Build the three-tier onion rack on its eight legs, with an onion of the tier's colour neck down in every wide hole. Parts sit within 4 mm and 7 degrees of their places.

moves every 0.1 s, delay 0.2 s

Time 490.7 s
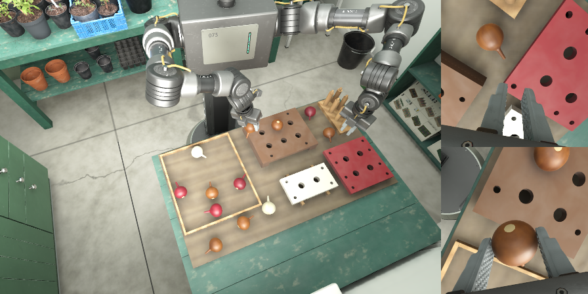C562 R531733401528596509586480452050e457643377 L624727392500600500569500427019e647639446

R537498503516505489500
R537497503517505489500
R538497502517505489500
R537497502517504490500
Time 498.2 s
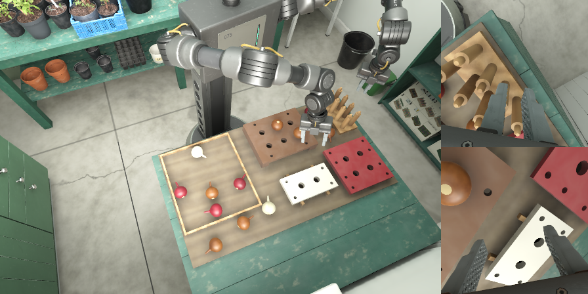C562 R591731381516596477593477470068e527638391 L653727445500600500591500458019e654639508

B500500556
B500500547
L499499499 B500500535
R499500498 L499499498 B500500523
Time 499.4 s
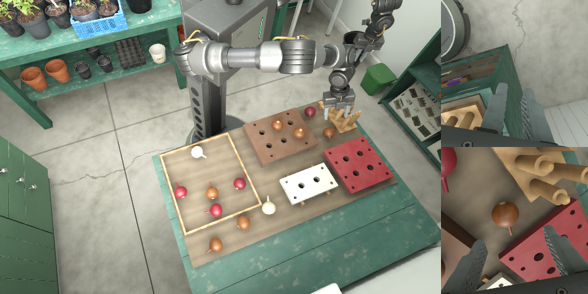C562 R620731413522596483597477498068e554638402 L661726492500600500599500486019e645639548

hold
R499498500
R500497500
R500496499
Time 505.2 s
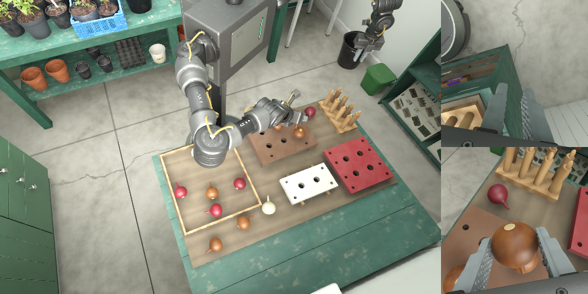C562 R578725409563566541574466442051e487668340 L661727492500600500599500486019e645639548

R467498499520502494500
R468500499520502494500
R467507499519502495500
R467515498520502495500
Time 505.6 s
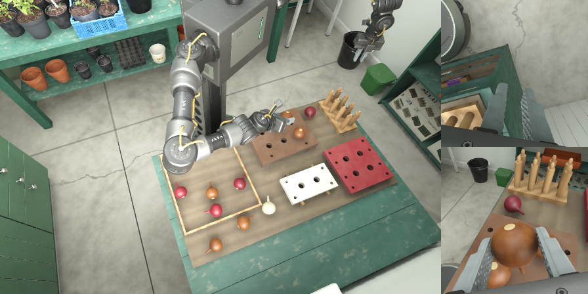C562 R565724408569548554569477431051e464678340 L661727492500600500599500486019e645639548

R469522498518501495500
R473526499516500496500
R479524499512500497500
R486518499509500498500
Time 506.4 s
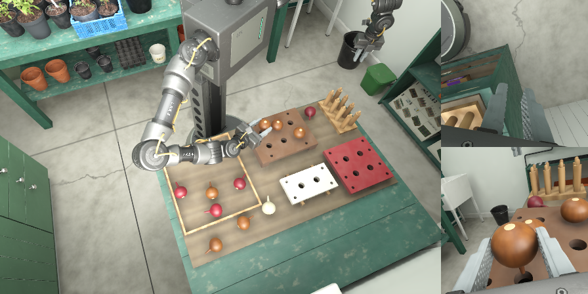C562 R546736407574518565566499425051e440692347 L661727492500600500599500486019e645639548

hold
R500507500501500500500
R500515500
R500520500
R499519500
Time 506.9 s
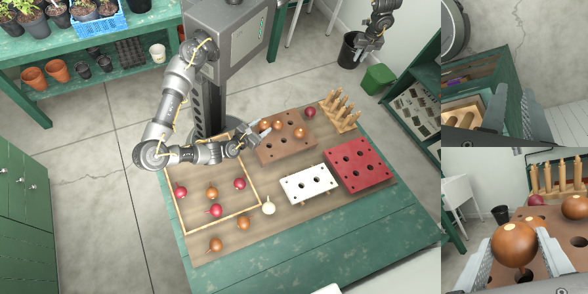C562 R546738407574517565566500425051e440692347 L661727492500600500599500486019e645639548

R499515500
R500510500
R500505500
R500503500500500500510
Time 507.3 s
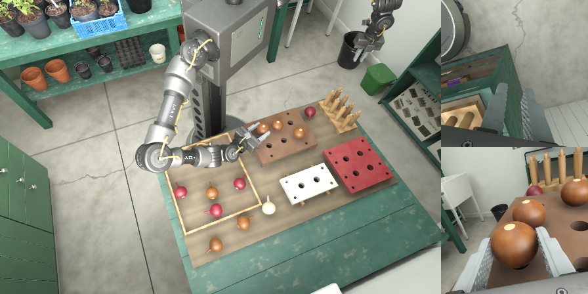C562 R545745407574517565566500425051e442696347 L661727492500600500599500486019e645639548

R500502500500500500507
hold
hold
hold
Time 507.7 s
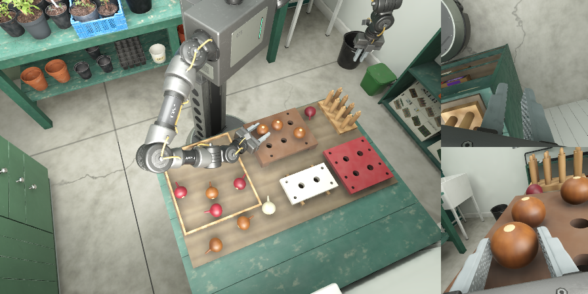C562 R545746407574517565566500425061e442697347 L661727492500600500599500486019e645639548

hold
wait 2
R498497498
R495494495
R491489490499500502500
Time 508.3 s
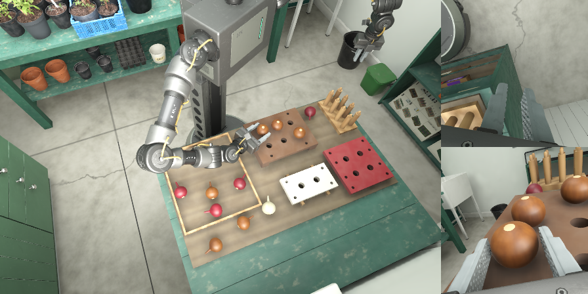C562 R545746407574517565566500425058e443697347 L661727492500600500599500486019e645639548

R488487484497500504500e484477499
R486490476494500506500
R485496468492499509500
R484502462490499513500
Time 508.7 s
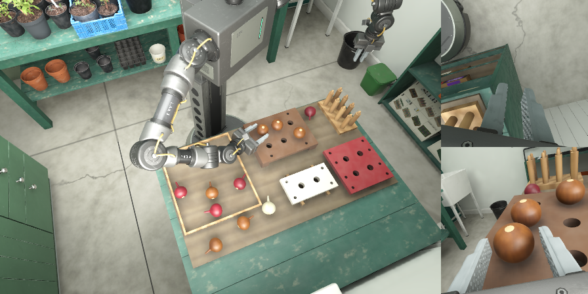C562 R542742402573521565566500425058e438692347 L661727492500600500599500486019e645639548

R483504456488500516511
R483504453487500517500
R482505452486500517500
R482505452486500517500
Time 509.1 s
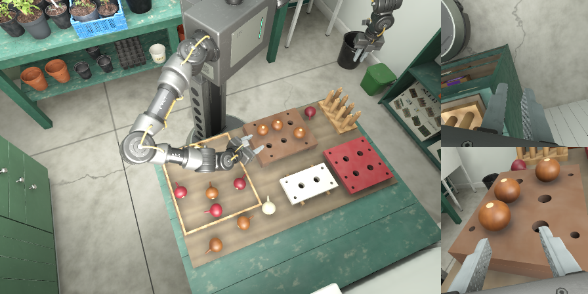C562 R535743387567543560566501425058e432682348 L661727492500600500599500486019e645639548

R481505452486500517500
R481504451486500517500
R481504451485500517500e513485493
R481504451485500517500e517484492
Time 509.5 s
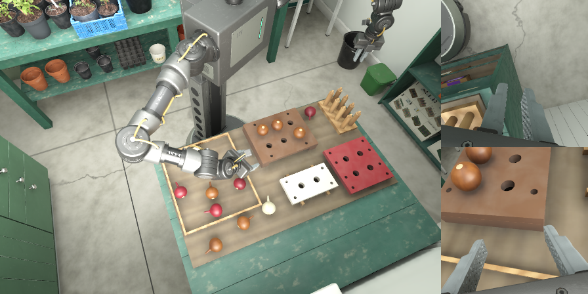C562 R528745367555567550566502425069e431676348 L661727492500600500599500486019e645639548

R481504450485500517500
R481504451486500517500
R480504451486500518500
R480503450485500518500
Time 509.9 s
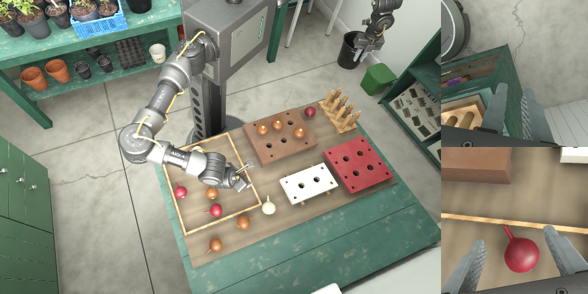C562 R520746348538586534565502424069e436670345 L661727492500600500599500486019e645639548

R480502450485500517500e527484493
R480502450485500517500e530477494
R480501449485500517500e534478494
R480500450485500517500e534481495
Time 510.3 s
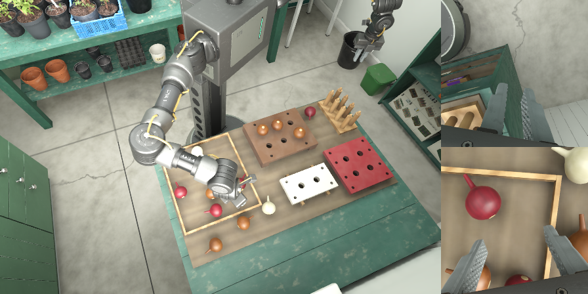C562 R513747331520596519564502423069e445666342 L661727492500600500599500486019e645639548

R480501449485500518500e537482496
R479501449485500518500e538488497
R481499450485500517500e536493498
R483500456487500515500e532498499
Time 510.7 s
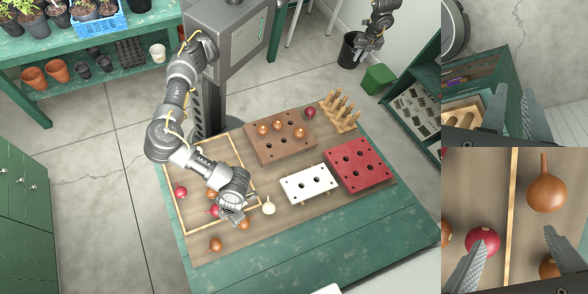C562 R504747309494600498563502422069e458658340 L661727492500600500599500486019e645639548

R486500464489500512500
R490500474491499509500
R494500483494499506500
R497500492
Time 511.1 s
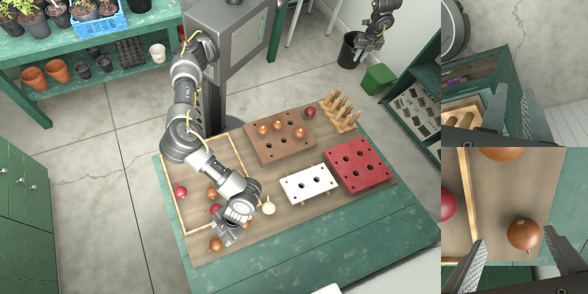C562 R498746293476596483562501422069e470656340 L661727492500600500599500486019e645639548

R499500497
hold
hold
R498508499
R497515497499499500500
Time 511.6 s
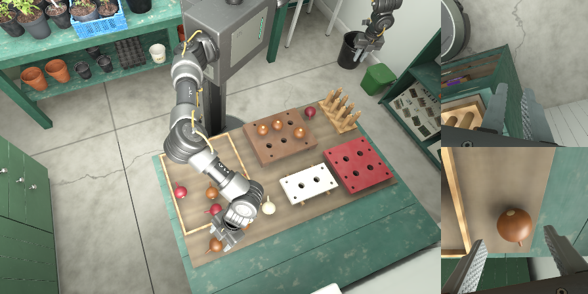C562 R496746289473594479562501422069e474657340 L661727492500600500599500486019e645639548

R495521496
R494521495
R494519496
R496515497
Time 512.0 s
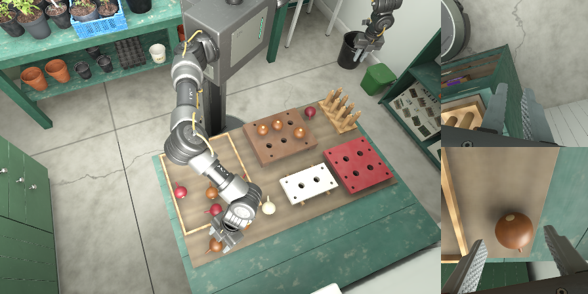C562 R495751288473594478563500422069e474660339 L661727492500600500599500486019e645639548

R498510498500499500500
R499506499
hold
hold
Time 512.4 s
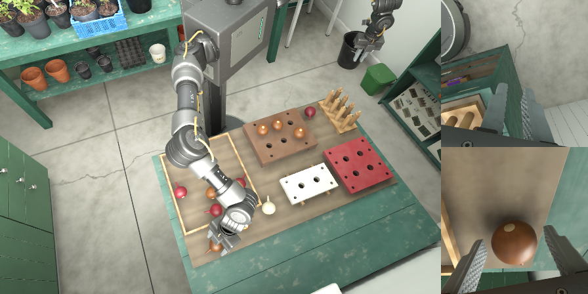C562 R494758287473594478563500423069e474664339 L661727492500600500599500486019e645639548

hold
R500500500500500500476
hold
hold
hold
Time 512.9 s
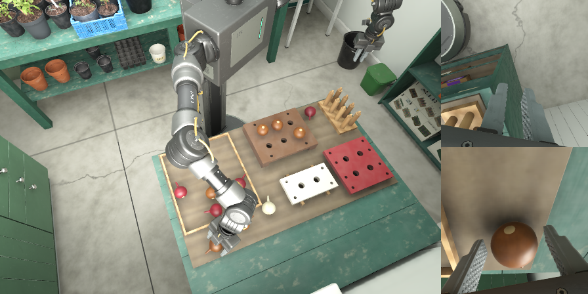C562 R494758287473594478564500423069e474664339 L661727492500600500599500486019e645639548

hold
hold
R500497500500500500493
R500493500500500500504
R502485503501500499500
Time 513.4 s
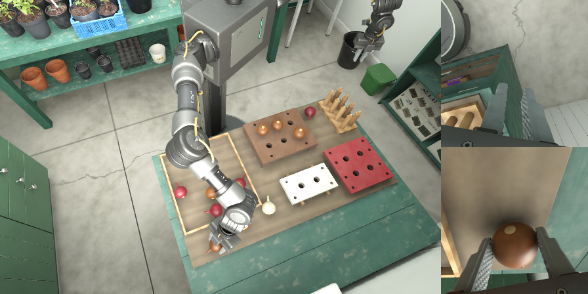C562 R494758287473594478564500423050e474664339 L661727492500600500599500486019e645639548

R505476509502500497500
R512467518504500494500
R518462528507500492500
R525465537510500489500
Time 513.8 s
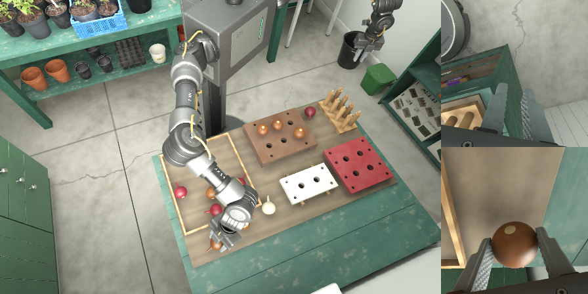C562 R495752289476595479564500423050e472661339 L661727492500600500599500486019e645639548

R531472545513500486500
R535482551515500485500
R537491553515500484500
R537497553515500484500e483504501
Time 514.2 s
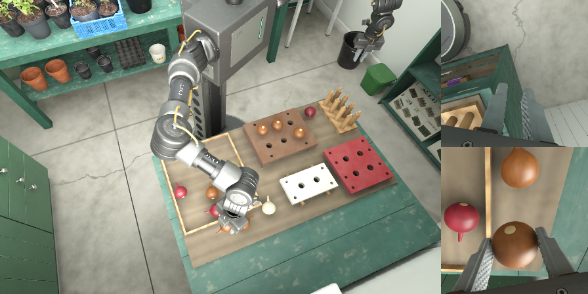C562 R505739304491599492564500423050e464653341 L661727492500600500599500486019e645639548

R536499553515500483500e483507501
R537499553515499483500e485509501
R536500553515499483500
R537499553514500484500
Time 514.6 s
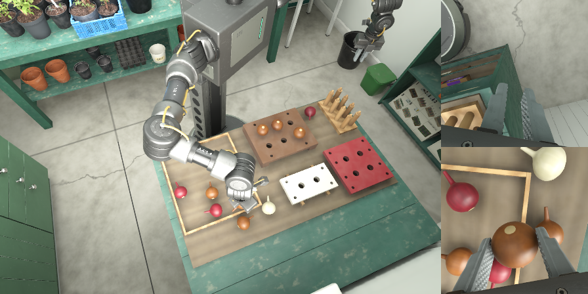C562 R519738324512599512564501424050e457654341 L661727492500600500599500486019e645639548

R536498553514500484500
R536497553515500483500
R536497553515500483500
R536497552515500483500
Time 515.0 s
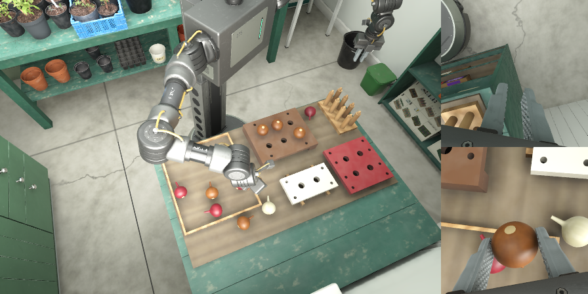C562 R533737345532590529565501424050e453660341 L661727492500600500599500486019e645639548

R536497552514500483500e498518498
R536496551514500483500
R536495552514500482500
R535496552515500483500
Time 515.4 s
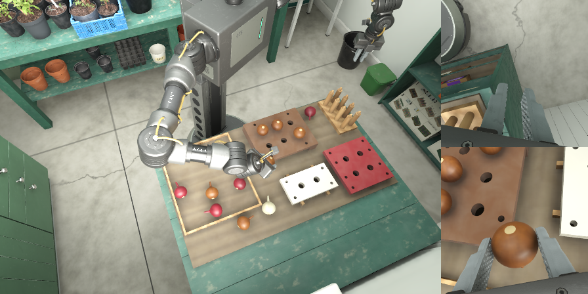C562 R547736365551574545566501425050e451667341 L661726492500600500599500486019e645639548

R534498551515500483500
R532501547513500484500
R528504540511500486500e519530501
R521505531509500489500e517523501
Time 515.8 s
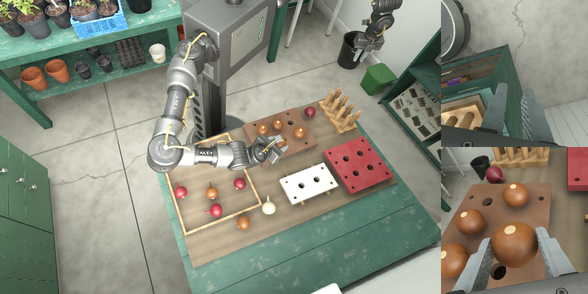C562 R561735386564551557566501425050e455677340 L661727492500600500599500486019e645639548

R514505521507500493500
R508504512504501496500
hold
hold
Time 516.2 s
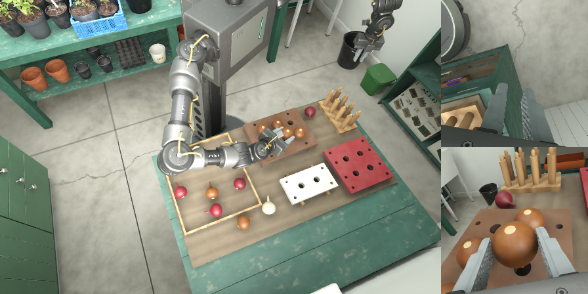C562 R569736397570536562567500425050e461686341 L661727492500600500599500486019e645639548

hold
R499508500
R499515499499499500500
R499520499
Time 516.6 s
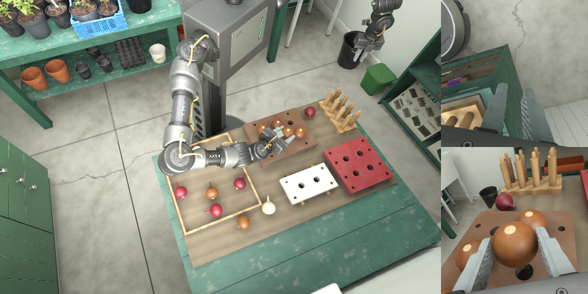C562 R569737397570535562566500425050e462688341 L661727492500600500599500486019e645639548

R499519500
R499515500
R499510500
R500506500
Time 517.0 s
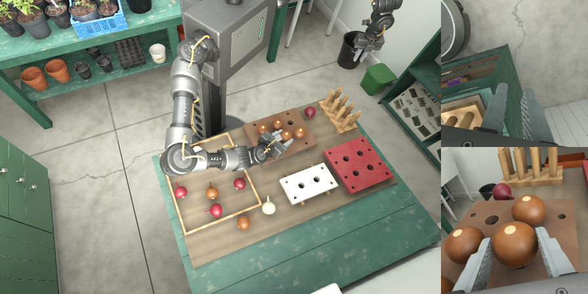C562 R569744397570535562567500426050e463691342 L661727492500600500599500486019e645639548

R500503500500500500510
R500503500499500500507
hold
hold
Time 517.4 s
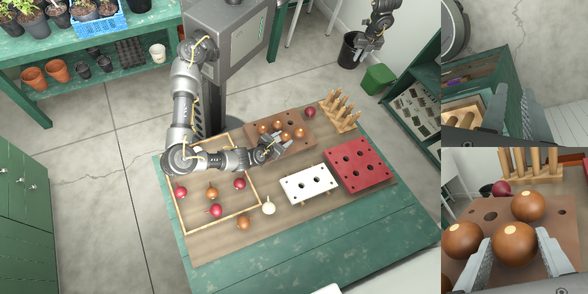C562 R568746397570535563567499426053e464692342 L661726492500600500599500486019e645639548

hold
hold
hold
hold
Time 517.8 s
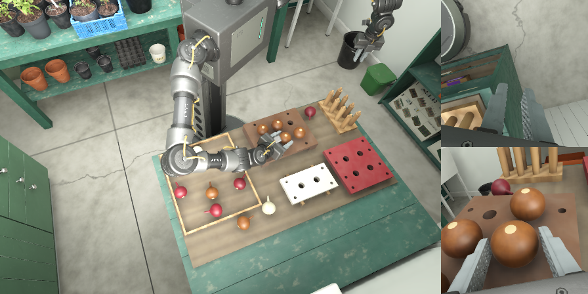C562 R569747397570535562567499426057e464693342 L661727492500600500599500486019e645639548

R495496495
R488490490500501501500
R477482479499501502500
R468477471498501503500
R462480463497501504500
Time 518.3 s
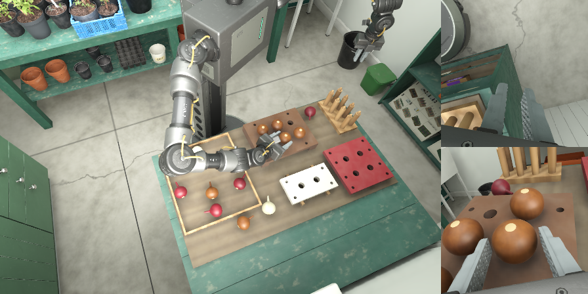C562 R567745395570536562566499425057e461691342 L661727492500600500599500486019e645639548

R460487459497501505504
R461494458496501506500
R463499457496501506500e470482508
R466501457496502505500e477483506
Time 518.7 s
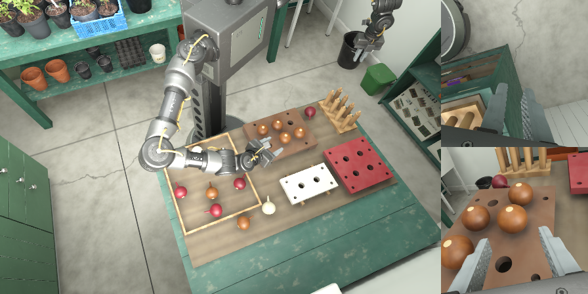C562 R553738382569541559565500424057e445682343 L661726492500600500599500486019e645639548

R468502456497502505500e482487505
R470502455496502505500
R471502454496501506500
R473502453496501506500
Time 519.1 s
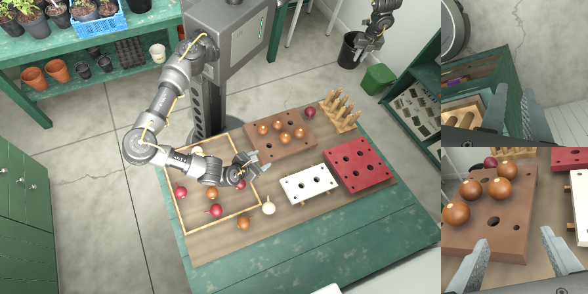C562 R539737365568549555563500422061e435675346 L661727492500600500599500486019e645639548

R474501452496502506500
R476502451496502505500
R478502450496502505500
R479502449496502505500
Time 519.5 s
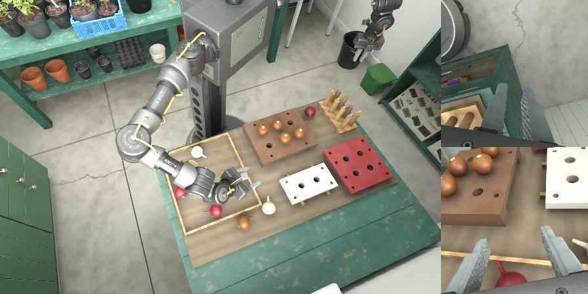C562 R528738346565557551561501421061e432673347 L661727492500600500599500486019e645639548

R482502449496502506500
R483507447496502506500
R486512447496502505500
R488520452496502505500
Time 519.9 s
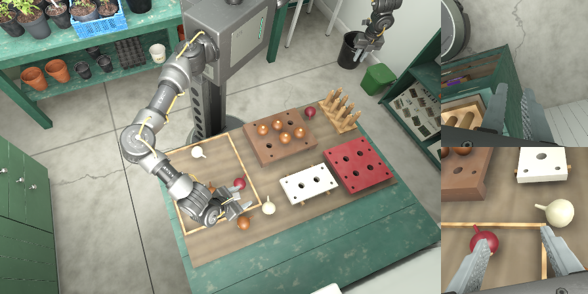C562 R519739326562563546559501419061e438670345 L661726492500600500599500486019e645639548

R491524460496501504500
R494521472497501503500
R497515482498501502500
R499508491
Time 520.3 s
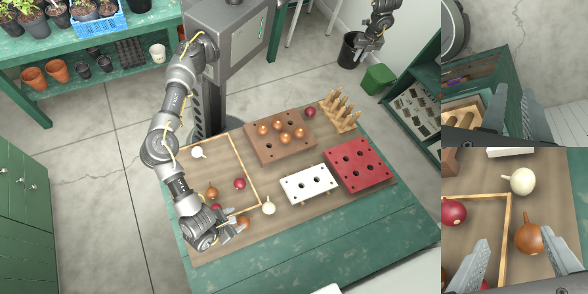C562 R514745307560569541556501417061e455670340 L661727492500600500599500486019e645639548

R500504497499500501500
hold
R500500500
hold
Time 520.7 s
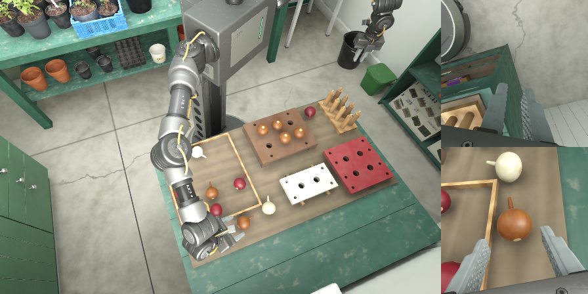C562 R513749302559570540556500417061e461673339 L661727492500600500599500486019e645639548

R502503502
R507508505
R512513508500499500500
R514516510
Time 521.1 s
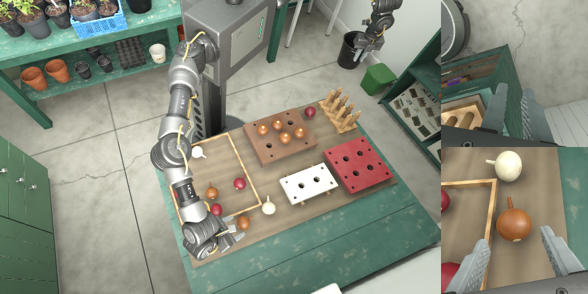C562 R514750303558571540556500417061e461673339 L661727492500600500599500486019e645639548

R514516510
R511514508
R508510506
R505506504
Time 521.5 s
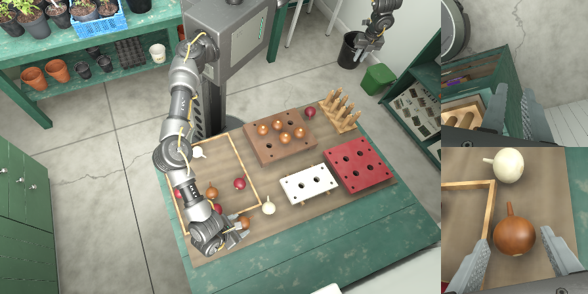C562 R518755306558571540557500418061e461677340 L661727492500600500599500486019e645639548

R503503502
hold
hold
R500500500499500500483
